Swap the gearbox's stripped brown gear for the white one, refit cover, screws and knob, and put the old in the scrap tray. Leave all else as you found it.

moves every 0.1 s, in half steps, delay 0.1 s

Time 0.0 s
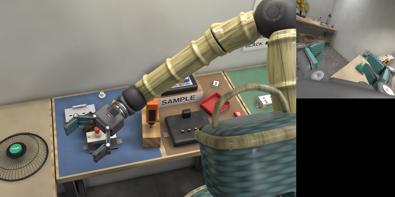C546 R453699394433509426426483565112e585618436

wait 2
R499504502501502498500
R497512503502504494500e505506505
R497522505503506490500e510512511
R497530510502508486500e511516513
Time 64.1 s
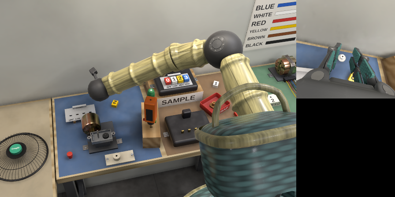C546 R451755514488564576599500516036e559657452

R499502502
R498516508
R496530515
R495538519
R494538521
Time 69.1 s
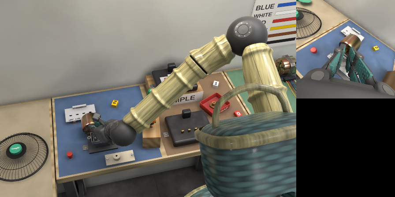C546 R454753451449564558575500566014e573644451

R500504500
hold
hold
R500500500500500500500
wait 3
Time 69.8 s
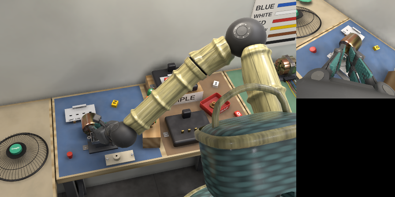C546 R454753451449564558575500566014e573645451

R500500500500500500514
hold
hold
hold
R501494496
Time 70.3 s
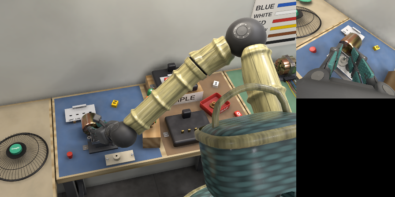C546 R454754451449564558575500566028e573645451

R507482489499500498500
R518466480499498498500
R528454470498492493500
R536458466497486489503
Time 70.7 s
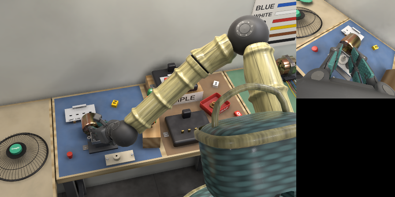C546 R456749448449565557574500567028e577638449

R536478466494480482500
R535500470491474477500
R532508473492472475500
R532510473492472475500
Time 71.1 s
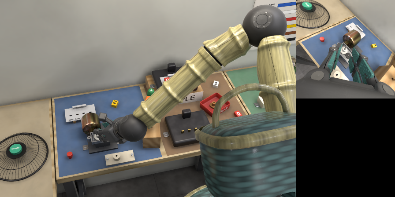C546 R464745441450574545562493578031e583627443

R532510471492472475500
R532510473492472475503e488438451
R532510473492472475500e481438447
R532510473492472475504e480446449
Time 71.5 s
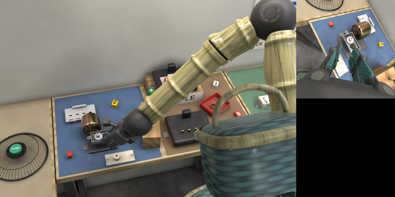C546 R471747435456584532542488590034e582615434

R534514474492472473500e480460460
R531518477490472475500
R526524480490472475500
R521526485492472475500
